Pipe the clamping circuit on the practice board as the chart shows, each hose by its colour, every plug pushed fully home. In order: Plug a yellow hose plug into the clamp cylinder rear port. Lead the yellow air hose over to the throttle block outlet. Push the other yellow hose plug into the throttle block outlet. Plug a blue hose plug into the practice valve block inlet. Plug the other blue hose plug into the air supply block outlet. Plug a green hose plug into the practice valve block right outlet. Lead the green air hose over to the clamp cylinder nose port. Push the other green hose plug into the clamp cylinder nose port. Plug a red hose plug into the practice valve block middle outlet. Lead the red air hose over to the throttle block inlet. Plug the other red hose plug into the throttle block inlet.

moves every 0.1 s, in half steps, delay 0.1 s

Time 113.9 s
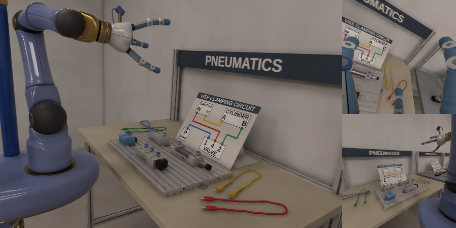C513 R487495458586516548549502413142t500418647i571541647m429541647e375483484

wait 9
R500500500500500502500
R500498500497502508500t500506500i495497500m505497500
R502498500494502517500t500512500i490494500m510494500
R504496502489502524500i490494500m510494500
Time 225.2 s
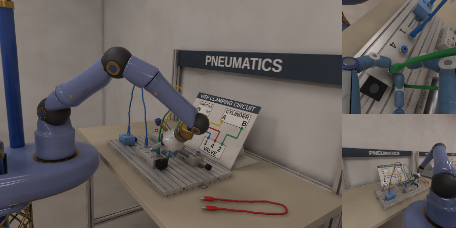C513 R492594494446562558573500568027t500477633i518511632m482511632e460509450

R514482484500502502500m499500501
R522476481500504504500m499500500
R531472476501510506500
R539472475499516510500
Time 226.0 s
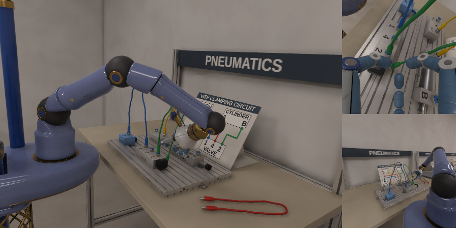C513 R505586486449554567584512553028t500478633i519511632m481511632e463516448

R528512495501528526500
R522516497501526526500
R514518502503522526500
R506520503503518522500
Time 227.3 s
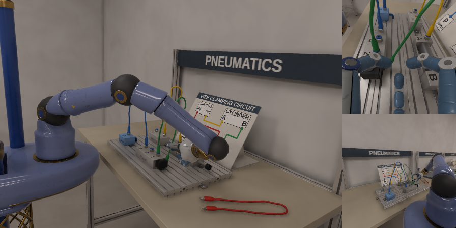C513 R511592486456537582587539529027t500478633i519511632m481511632e468529444

R485514528500496502500t500500499i500499500m500499500
R483518530500494502500t500503498i496497498m504497498
R483518530500494502500t500500501i500500502m500500502
R483516528500496502500t500501500i498499499m503499499e500502502
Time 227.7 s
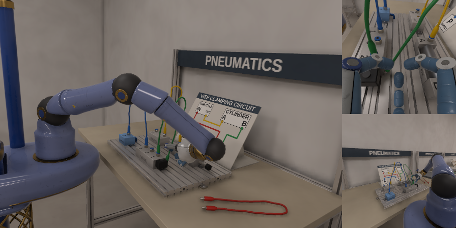C513 R508595491454537581586539532020t500481631i516509631m484509631e469528446

R483512526t500505498i493496496m507496496
R485510522t500500501i501501501m499501501
R488508520
R492506515
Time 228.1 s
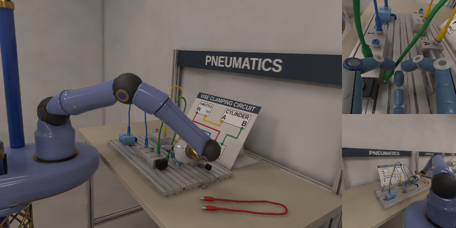C513 R505597497452536580585540533011t500485630i511506629m489506629e469528447

hold
R498500502
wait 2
Rt500505500i496498500m504498500
hold
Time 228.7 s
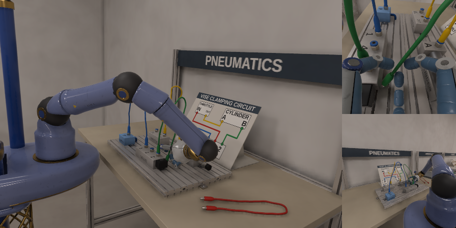C513 R504598499452536580585540533020t500482632i516509632m485509632e469527447

Rt500505500i496498500m504497500
Rt500504500i496498500m504497500
Rt500504500i496498500m504497500
Rt500505500i496497500m505497500
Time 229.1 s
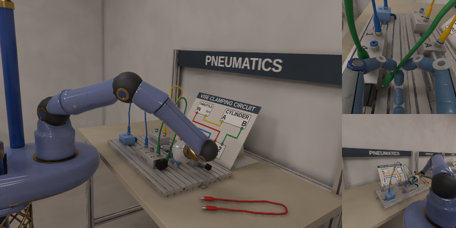C513 R504598499452536580585540533011t500487633i512507633m488507633e469527447

Rt500501499i495497499m504498499
Rt500503497i496497497m505497496
Rt500508495i490494493m510494492
Rt500512492i487492489m514491488
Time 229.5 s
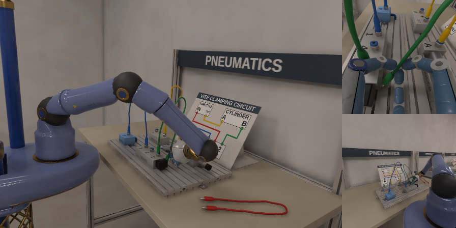C513 R504598499452536580585540533009t500487634i511506634m489507634e469527447

R500502498t500512492i486491488m515491487
Rm514491489
R500504496i487492490
R500504496t500509495i489493492m512492491
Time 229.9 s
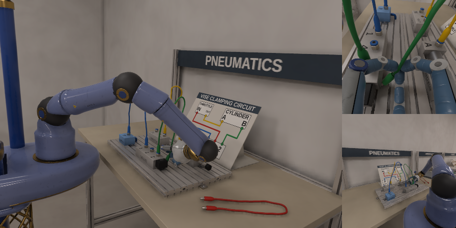C513 R504598499452536580585540533004t500490632i509506632m492506632e469528447

R500504496t500510494i488492491m513491490
hold
hold
hold
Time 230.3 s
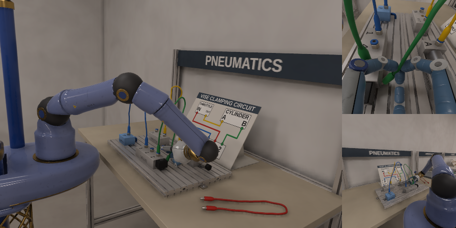C513 R504599498452536580585540533004t500490632i509506632m493506632e469528447

hold
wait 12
R502494500
R504482503
R507468505502502498500
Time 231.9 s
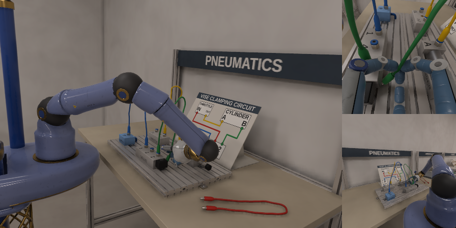C513 R504598498452536580585540533004t500490632i509506632m493506632e469528447

R511458507502504496500
R519450506501506492500
R529444507501508488500
R539440507500512482500
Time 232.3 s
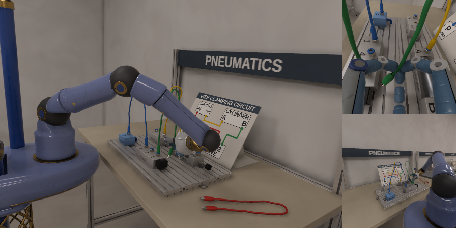C513 R508589500456538581588536531004t500490632i509506632m493506632e467523448

R549438506501516478500
R559444509501520474500
R566454510503520471500
R566468512503520473500
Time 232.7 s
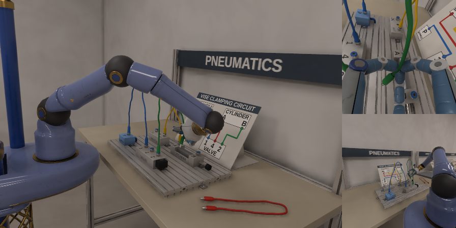C513 R519577502473544586596521520004t500490632i508506632m493506632e463516448

R562482513503518477500
R552498514502516480500
R542510515502514484500
R530518513503510488500
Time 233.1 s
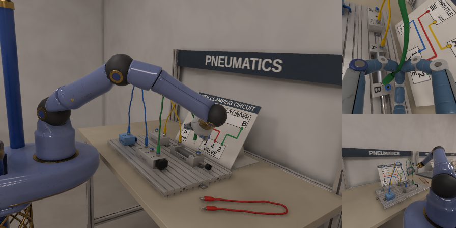C513 R532574504490546588599505509004t500490632i508506632m493506632e463515449

R519520508501506492500
R508514503
hold
hold
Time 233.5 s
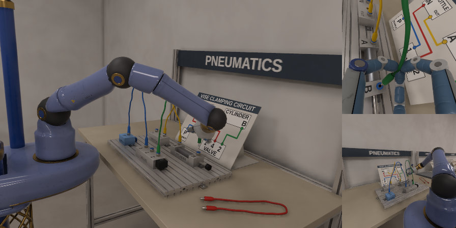C513 R535578506495545589600500506004t500490632i508506632m493506632e464517449

R500500500
R500502500
R500506500
R500512500
R502516500
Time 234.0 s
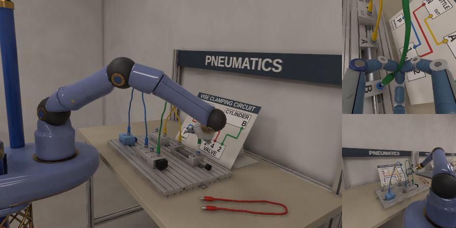C513 R535578506495545589600500505004t500490632i508506632m493506632e464517449

R500516500
R500510500
hold
hold
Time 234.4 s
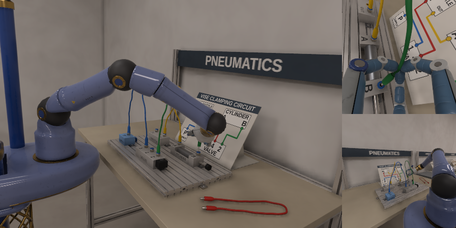C513 R535581506495545589600500505004t500490632i508506632m493506632e465518448

hold
R500504502
R498510502
R498512500
R500512500
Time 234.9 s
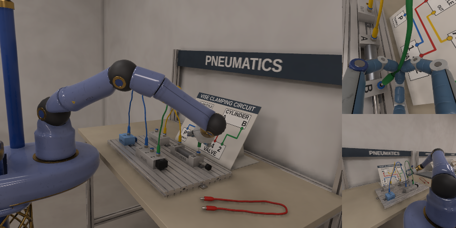C513 R535582506495545589600500505004t500490632i508506632m493506632e465519448

R500510500
R500508498
R499504490
R498500484
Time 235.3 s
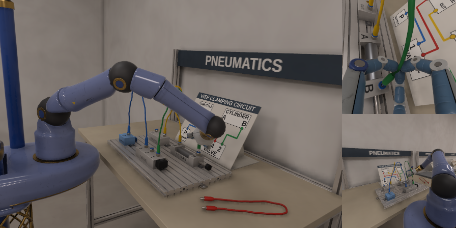C513 R535584506495545589600500505004t500490632i508506632m493506632e466520448

R496500480
R496500480
R496504480
R498506484m511491490
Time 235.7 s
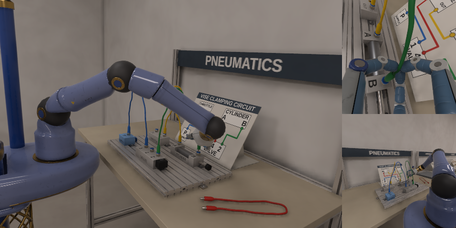C513 R534584503495545589600500505003t500490632i508506631m494506632e465519447

R501510490i488492491
R503512496
R502514502
R500514504
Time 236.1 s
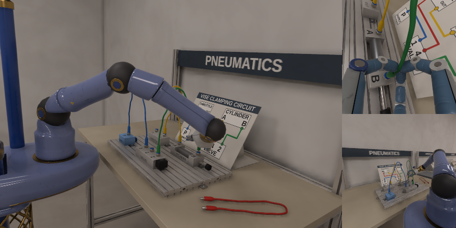C513 R534585500495545589600500505003t500490631i508506631m495507631e465520446

R498514504
hold
R500508500
hold
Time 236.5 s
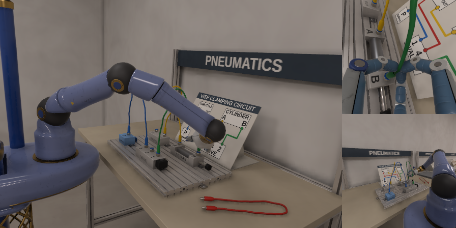C513 R534585501495545589600500505002t500490631i508506631m496507631e465521446

hold
R500504500m509492491
R498502500498500500500t500505497i494495495m504495495
R498504502486500500500t500495499i503501499m494500499
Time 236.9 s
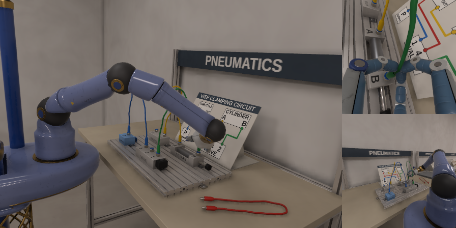C513 R534585501495545589600500505002t500490631i508506631m496507631e465521446

R500506502472500499500t500489501i510505501m487505501
R500508502466500498500t500488502i512506503m485505502
R500508500464500498500t500491502m483504503
R498504498464500498500t500496501i505502502m492501502
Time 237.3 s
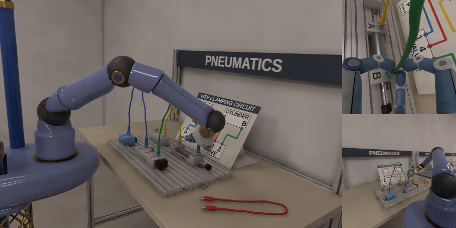C513 R534587501496559581600500505019t500481632i515509631m487510631e464515451

R500504500464500498500t500499500m498499500
R500504502464500498500m501499500
R500504502464500498500t500501500
R498504502463500496500
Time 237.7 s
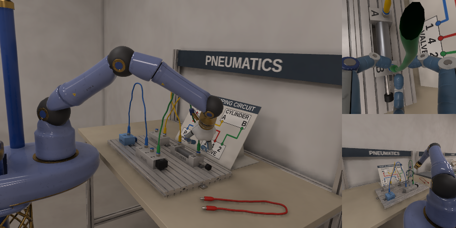C513 R534588500497577563600500505029t500477633i519511633m480511633e462508460

R500504500463500496500
R500504500464500498500
R500504502466500498500
R500502502478500499500
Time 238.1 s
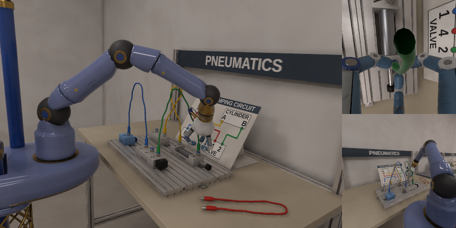C513 R534590500498591542600500505028t500478633i519511633m481511632e460503470

hold
hold
hold
hold
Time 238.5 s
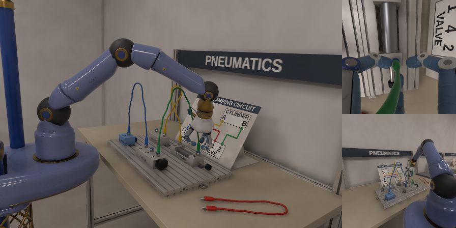C513 R534590500499595533600500505028t500478633i519511633m481511632e460502474

hold
hold
hold
hold
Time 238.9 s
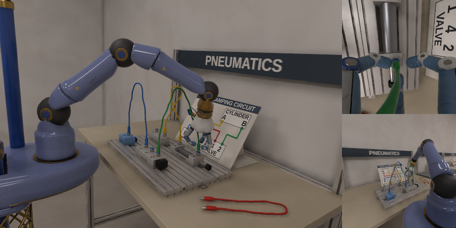C513 R534590500499595533600500505028t500478633i519511633m481511632e460502474

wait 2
Ri499500500
R498500498t500505500i495498500m504498500
R495502495
Ri495497500m504498500
Rt500504500i495497499m504498500
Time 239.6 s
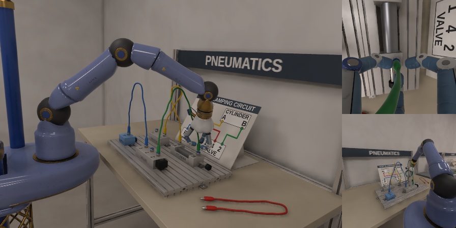C513 R534590499499595533600500505022t500482633i516510633m483510633e460502473

Ri495497499m504498500
Rt500504500i495497500m504498500
Rt500504500i496498500m504498500
Rt500499500i501500500m504498500
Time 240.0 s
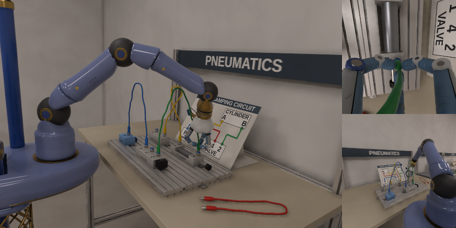C513 R534591499499595533600500505012t500485633i511507633m487507633e459502473

Rm504498500
Rt500501499i498499499m501500499
Rt500509495i489494493m508496494
Rt500514491i483490487m514492487
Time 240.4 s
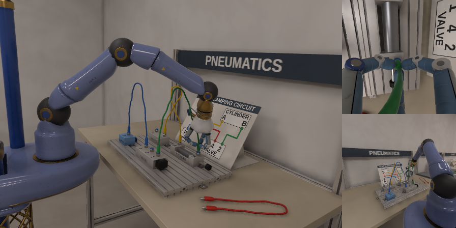C513 R534590499499595533600500505011t500485633i512507633m490506633e459502473

Rt500514490i482490485m516490485
Rm516490486
hold
R504502503
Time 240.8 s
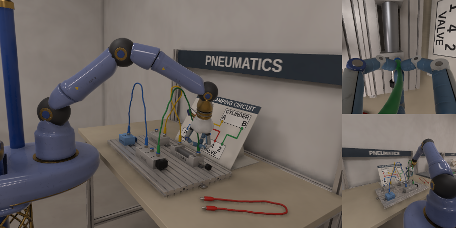C513 R534591499498595533600500505008t500487632i510506632m490506632e459502473

R506506503
R504512503t500514490i481489484m517490485
R502520504t500516489i480488482m519489483
R502526504t500517487i478487479m521488480
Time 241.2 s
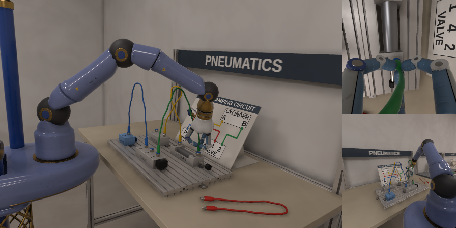C513 R534591499498595532600500505008t500487632i510506632m490506632e460502474

R502530502t500518487i477486478m521487480
R502532502
R502528502
hold
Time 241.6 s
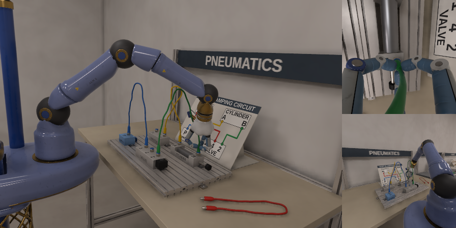C513 R534593499499595533600499505008t500487632i510507632m490506631e461503473

R502526504
R502516504
R502506504
R502498504
R502492504
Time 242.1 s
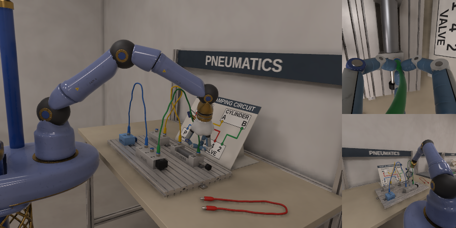C513 R534593499498595532600500505008t500487632i510506632m491506631e461503474

hold
hold
R500494502t500519485i477486476m522487479
hold
hold
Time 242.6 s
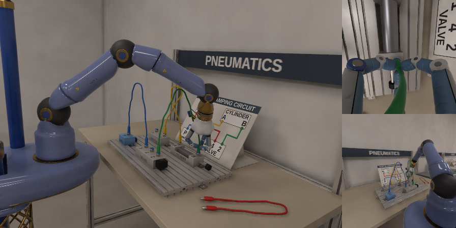C513 R535592499498595532600500505008t500487633i510506633m490506632e460503474

Rt500513490i483490484m515491486
Rt500501496i497498494m502499495
Rt500492499i508504499m492505500
Rt500491500i510505500m490506501
Rt500490502i512506502m489506503
Rt500496501i506503501m495503502
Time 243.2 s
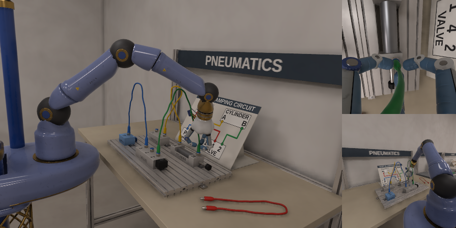C513 R535591500498595533600500505022t500480632i516509632m484509632e460502474

Ri502501500m499501500
R502500498t500501500
R509496491
R516494482t500501500
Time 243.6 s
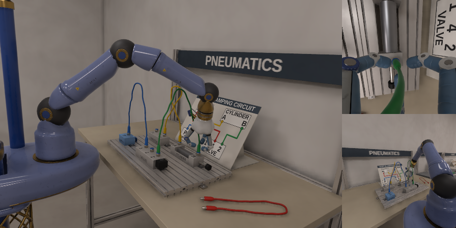C513 R535591499498595533600500505029t500477633i520511633m481511633e460503474

R525490473
R534486464500502500500
R543482453498510502500
R543482442495518507500
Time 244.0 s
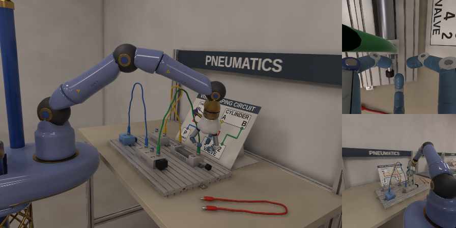C513 R541589493499595533600500504029t500478633i520511633m481511632e463506472

R539482437491530509500
R531484438489542511500
R521488443487550512500
R516494448487554512500
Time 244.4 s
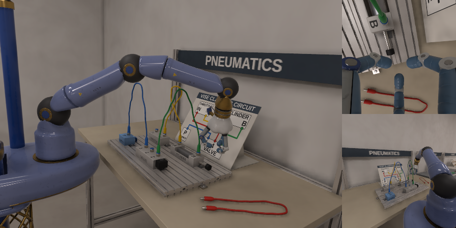C513 R548585480499596527598507479029t500478633i520511633m481511632e468514470

R513498454487554512500
R511502458487554512500
R510506463487554510500
R508506467487554508500
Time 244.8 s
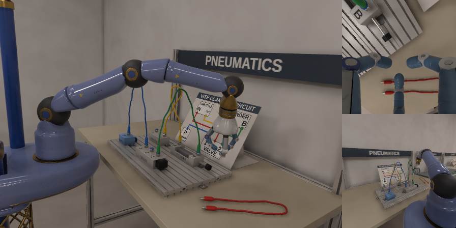C513 R551585470499598519581512442029t500478633i520511633m481511632e471519470

R506510469487554508500
R509514473487554506500
R509520477486554504500
R508522481488554503500
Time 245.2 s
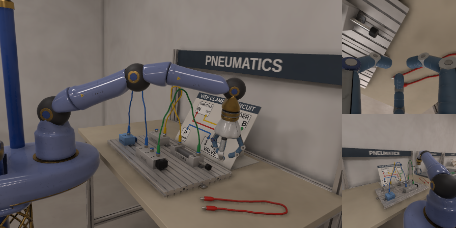C513 R552588463500600510552509415029t500478633i520511633m481511632e472522471

R506524483490550503500
R506526485490546501500
R505528489492540501500
R503528494494534501500
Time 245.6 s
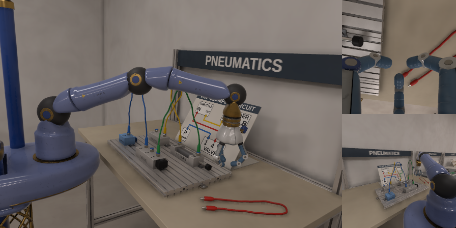C513 R554593460500600503518503402029t500478633i520511633m481511632e474525472

R503530496496528498500
R502530498496522498500
R500518498
hold
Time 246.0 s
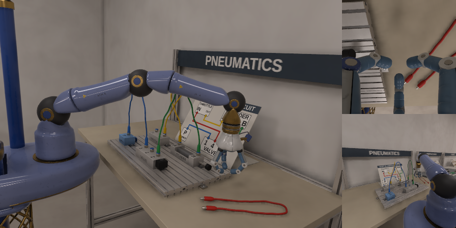C513 R554599459500600500500500400029t500478633i520511633m481511632e475527474

R500500500500500500500
hold
hold
B499499500
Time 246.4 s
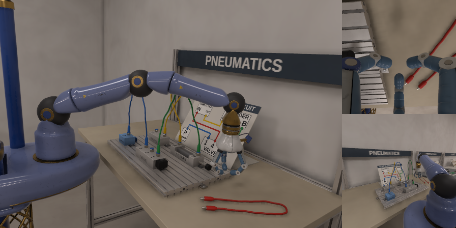C513 R554600459500600500499500400029t500478633i520511633m481511632e475527474

B492497499
B479493499
B467488498
B459485497
